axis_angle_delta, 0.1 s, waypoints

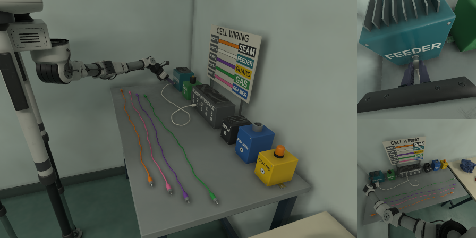R 978 352 49, 71 -16 -69, -23 -97 0, 14. Base. Camera 190 -971 583, 48 74 -48, 85 -53 3

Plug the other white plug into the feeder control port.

position: 0.2 0.0 0.0; rotation: 0.22 0.09 0.97 0.4; gripper: 0.0
base: 0.0 0.0 0.0
